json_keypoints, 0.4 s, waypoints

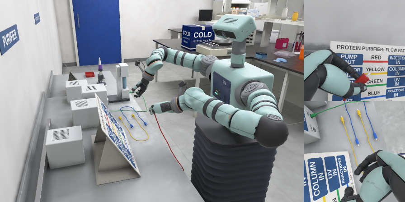R 505 -157 1112, 77 35 -53, -31 -53 -79, 16, tips 14 19 91, 14 59 91, 5 36 62. L 448 126 1149, 16 -81 -57, -97 -22 4, 3, tips 13 -29 105, 13 -50 105, 6 -38 54. Base. Camera 629 1026 1582, -17 -90 -39, -98 18 1
{"right": {"points": [412.1, -199.2, 1176.1, 510.2, -147.7, 1126.6, 499.1, -166.7, 1098.0], "thumb": [13.6, 19.2, 90.7], "index": [14.1, 59.2, 91.5], "middle": [5.2, 36.4, 62.0]}, "left": {"points": [428.3, 223.1, 1217.9, 436.6, 123.9, 1149.9, 458.5, 128.9, 1148.9], "thumb": [13.4, -28.7, 104.8], "index": [13.4, -50.0, 105.4], "middle": [5.8, -37.7, 53.7]}, "base": [0.0, 0.0, 0.000]}

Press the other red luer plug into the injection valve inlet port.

{"right": {"points": [412.1, -199.9, 1176.0, 510.1, -148.5, 1126.3, 499.2, -167.3, 1098.1], "thumb": [13.5, 19.0, 90.6], "index": [13.8, 58.8, 91.7], "middle": [5.2, 36.4, 62.1]}, "left": {"points": [428.4, 222.3, 1218.0, 437.9, 123.4, 1150.0, 457.3, 127.9, 1149.1], "thumb": [13.4, -35.7, 102.8], "index": [14.3, -43.6, 103.4], "middle": [5.8, -37.7, 53.9]}, "base": [0.0, 0.3, 0.000]}
